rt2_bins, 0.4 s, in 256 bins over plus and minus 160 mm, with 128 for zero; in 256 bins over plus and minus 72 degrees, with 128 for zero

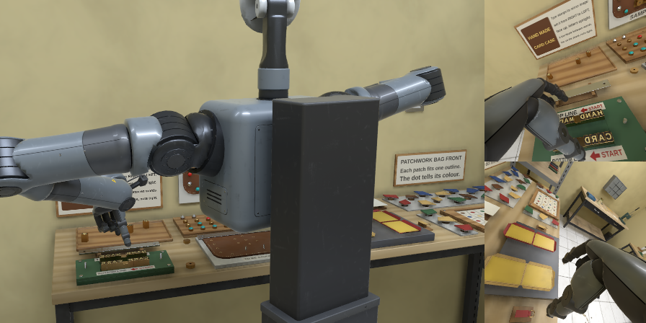R 326 -448 218, 1 0 -100, -61 -79 -1, 54, tips 17 -1 124, 28 94 126, 6 44 75, -13 40 67. L 476 186 97, -5 -23 -97, -100 0 5, 59, tips 17 7 124, 28 -94 125, 6 -43 75, -13 -40 67. Base. Camera -795 635 578, 82 -54 -21, -55 -83 0

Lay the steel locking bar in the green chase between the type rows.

0 177 169 110 126 125 161 183 128 140 117 128 117 116 128 128 128 128 128 128 133 130 127 128 128 128 170 128 117 118 127 140 116 128 128 128 128 128 128 128 128 128
